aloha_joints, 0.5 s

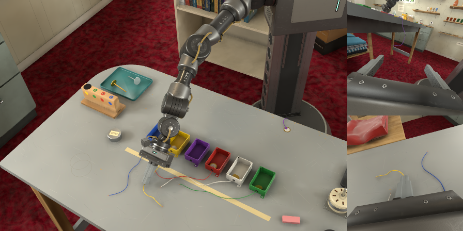R joints 82 49 -117 34 -20 -6 -54, 717 -754 878, 64 -48 -60, -60 -80 0, 0. L joints 52 38 -98 69 -9 60 -143, 474 138 744, -14 -98 -13, -99 14 -3, 110. Torso joints 699. Camera 1514 -609 2062, -68 -2 -73, 7 99 -8
[0.900, 0.665, -1.713, 1.202, -0.149, 1.047, -2.497, 1.00, 1.427, 0.853, -2.044, 0.594, -0.357, -0.111, -0.943, 0.00, 0.699]

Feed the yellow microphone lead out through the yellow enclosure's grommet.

[0.900, 0.663, -1.713, 1.199, -0.149, 1.048, -2.496, 1.00, 1.402, 0.817, -2.041, 0.507, -0.343, -0.065, -0.945, 0.00, 0.699]
